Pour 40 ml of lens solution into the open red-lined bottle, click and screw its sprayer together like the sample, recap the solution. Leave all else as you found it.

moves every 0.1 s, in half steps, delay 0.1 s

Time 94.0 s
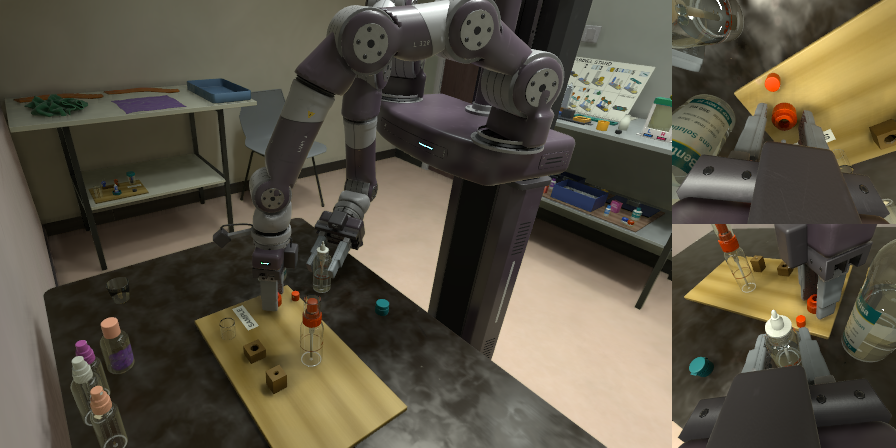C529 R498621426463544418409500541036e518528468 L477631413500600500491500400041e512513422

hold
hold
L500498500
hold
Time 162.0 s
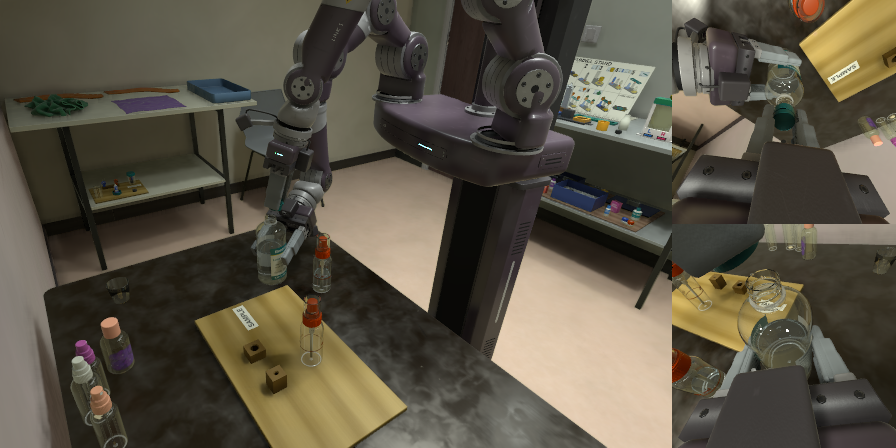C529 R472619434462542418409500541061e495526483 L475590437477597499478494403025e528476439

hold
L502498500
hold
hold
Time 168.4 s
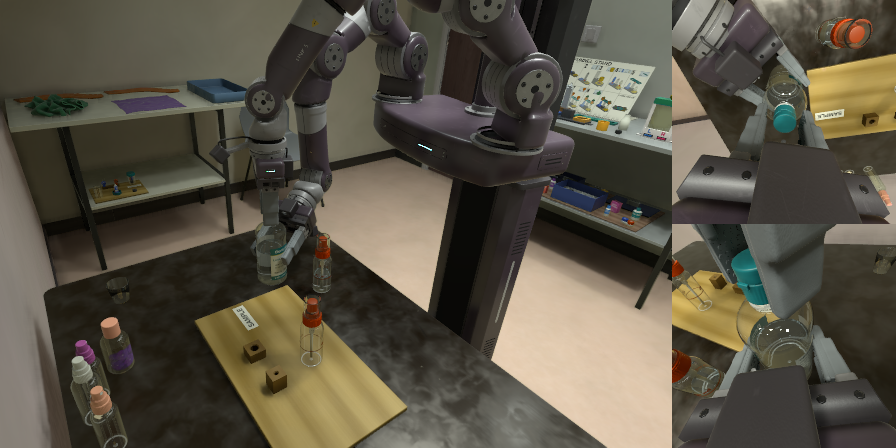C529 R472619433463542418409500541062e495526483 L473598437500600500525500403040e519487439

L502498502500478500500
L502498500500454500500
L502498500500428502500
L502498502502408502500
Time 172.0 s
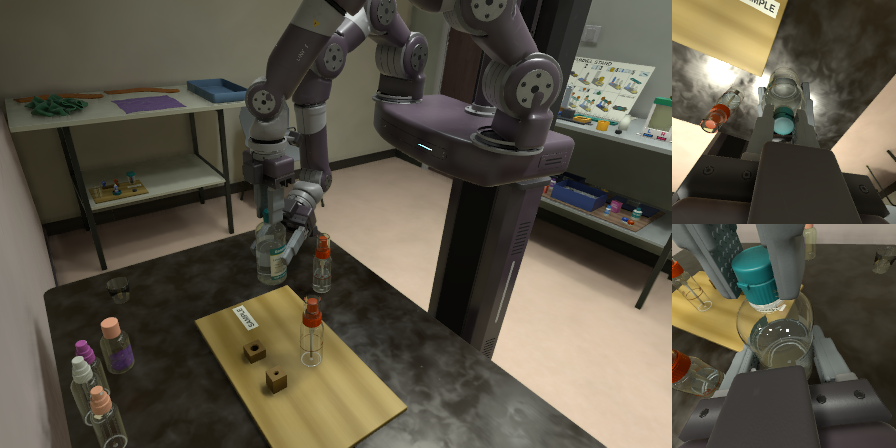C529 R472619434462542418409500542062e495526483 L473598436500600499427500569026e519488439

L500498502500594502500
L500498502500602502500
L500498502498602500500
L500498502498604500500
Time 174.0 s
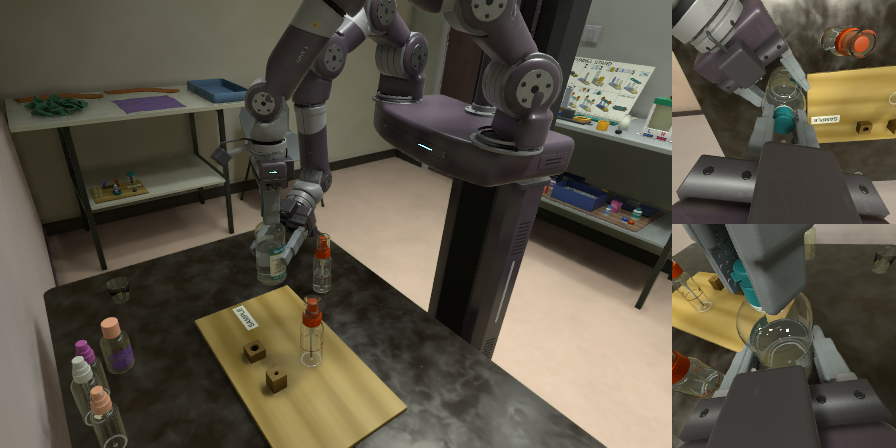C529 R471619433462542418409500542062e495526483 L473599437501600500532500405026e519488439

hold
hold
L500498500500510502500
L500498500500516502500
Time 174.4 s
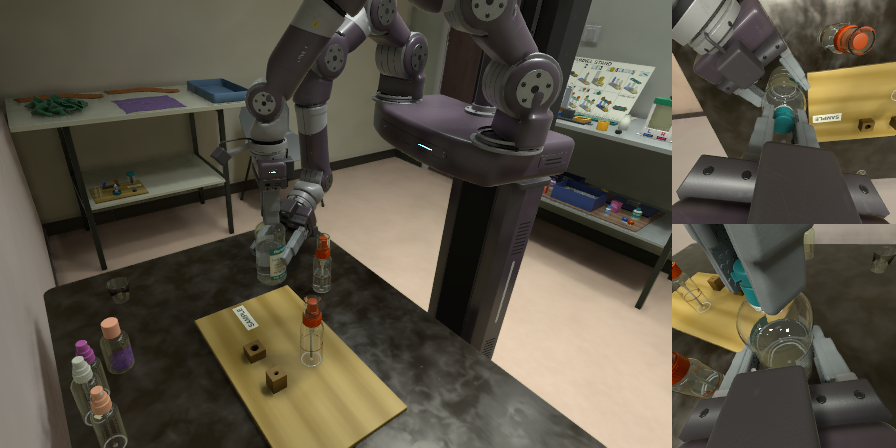C529 R471619433461542418410500543062e495526483 L473599437500600500531500405025e519488439

L500498502500514500500
L500498502
hold
hold
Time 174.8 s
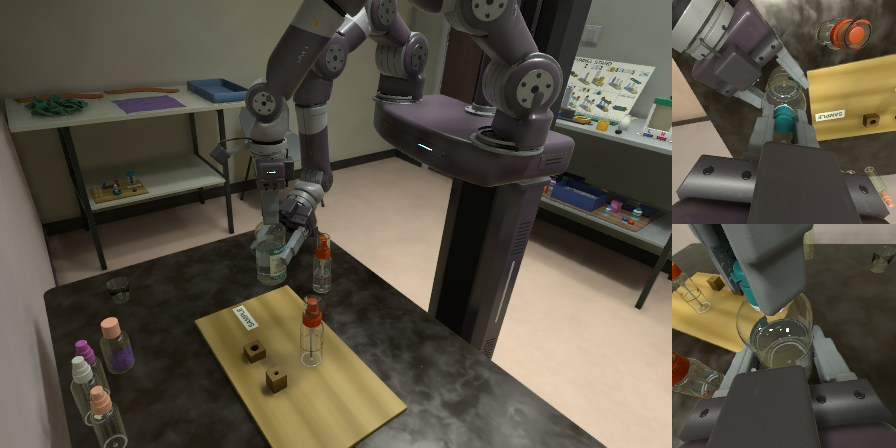C529 R471619434461542418410500543062e495526483 L473599437500600500524500403025e519488439

R504498500500496502527 L500498500500502502525
hold
L502498500500502500500
hold
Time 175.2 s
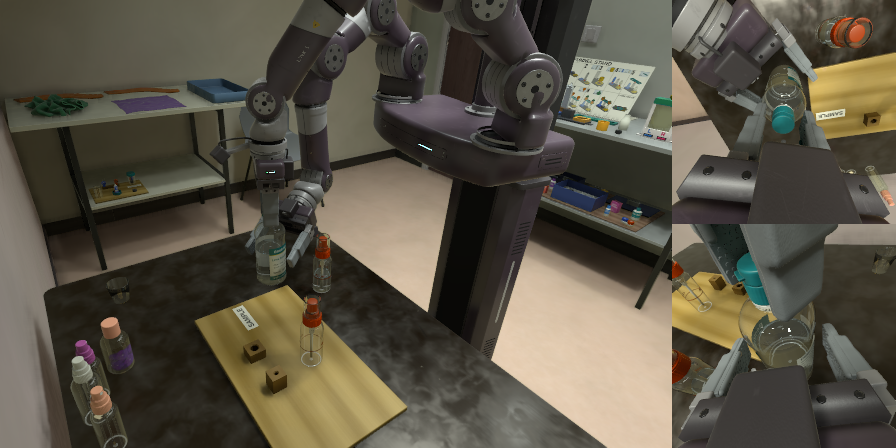C529 R472619433462542418409500542089e495526483 L473599437499600500524500403050e519488439

hold
hold
R504496504 L502492502
R507492513 L502480502
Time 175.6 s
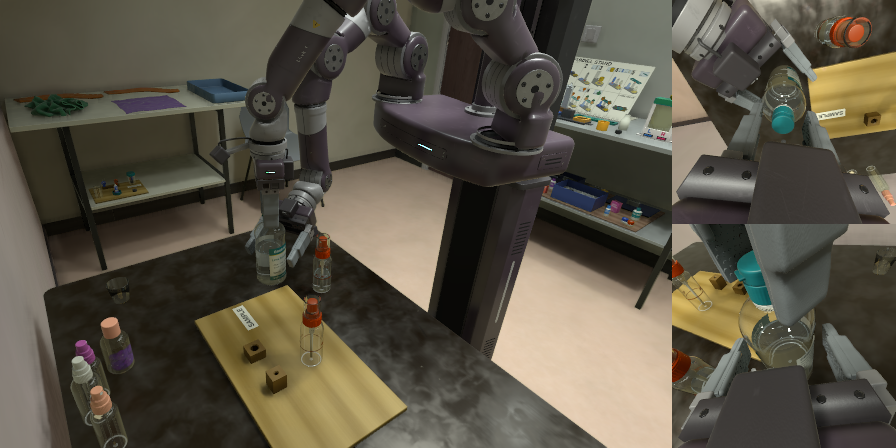C529 R472619433462542417409500541089e495526483 L473599437500600500523500403050e519488438

R512484527 L502462500
R519476541 L502444500
R524472552 L502442500
R526472554 L504456502
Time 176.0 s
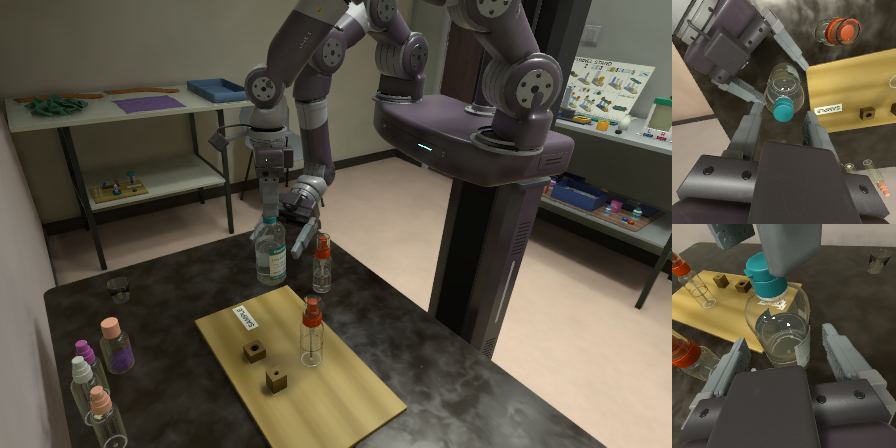C529 R474616439462542417409500541089e494523486 L473591437500600500523500403050e522483439

R521476546 L502474500
R514482531
R509490517
hold
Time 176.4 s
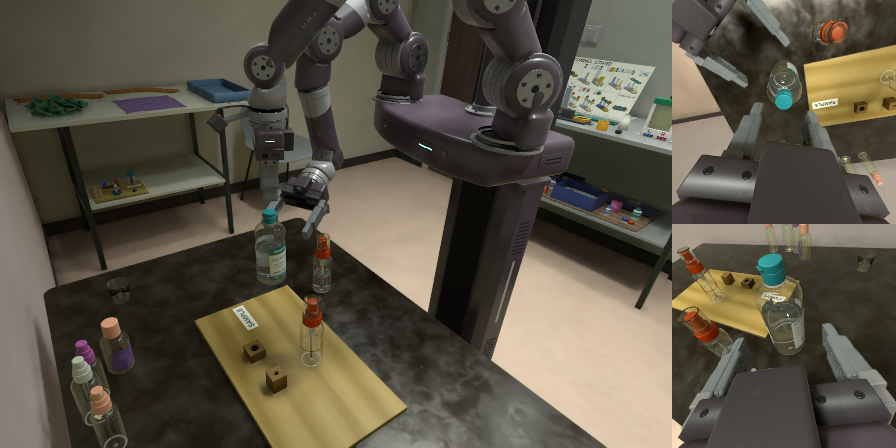C529 R479611449462542417409500541089e493519492 L473585437500600500523500403050e524480439

hold
hold
hold
L502498502
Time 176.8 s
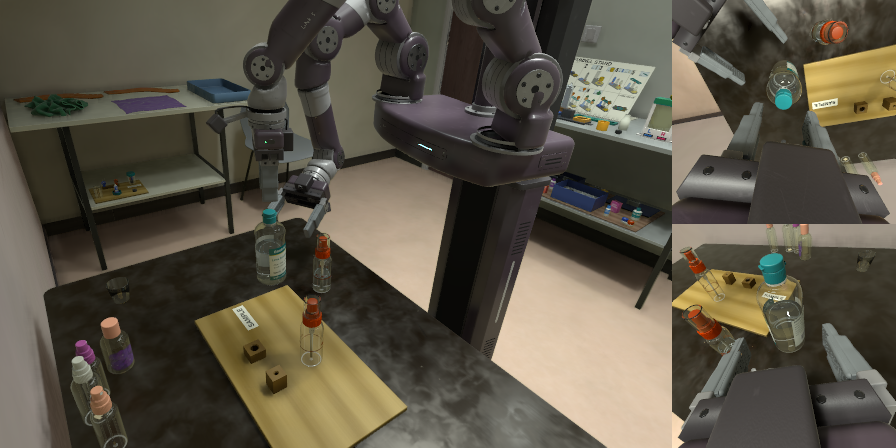C529 R479610450463542417409500541089e493519492 L473585437500600500523500403050e524480439

hold
hold
hold
hold
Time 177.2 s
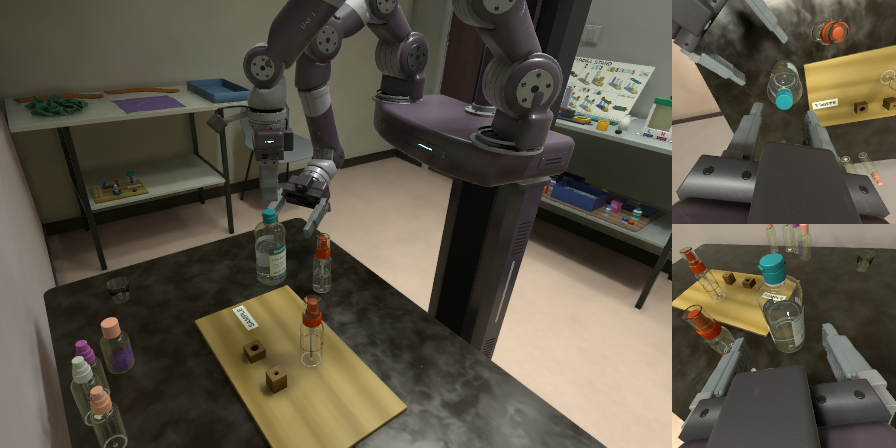C529 R479610450463542417409500541089e493519492 L473585437500600500523500403050e524480439

hold
hold
hold
hold
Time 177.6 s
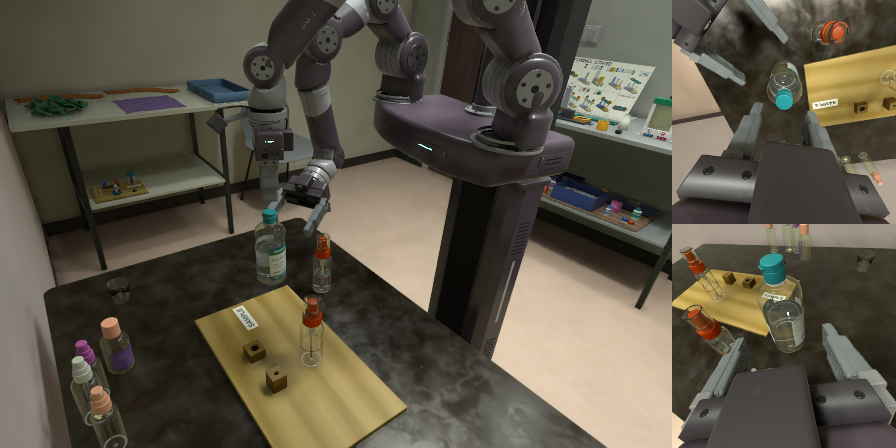C529 R479610450463542417409500541089e493519492 L473585437500600500523500403050e524480439

hold
hold
hold
hold
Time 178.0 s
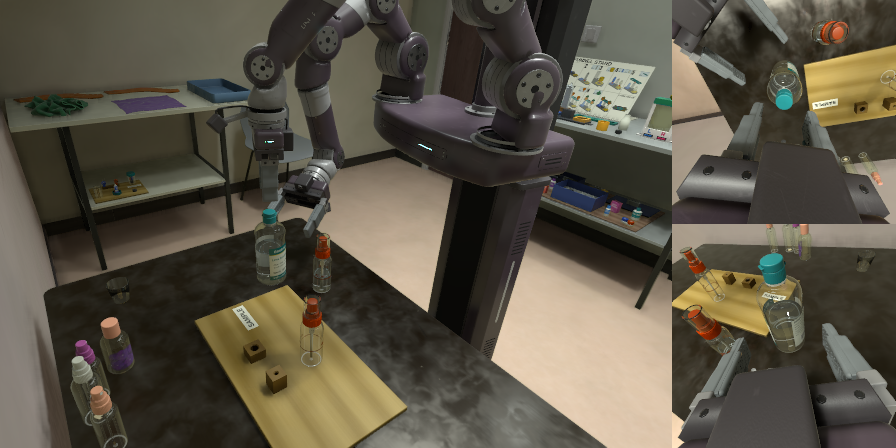C529 R479610450463542417409500541089e493519492 L473585437500600500523500403050e524480439

done
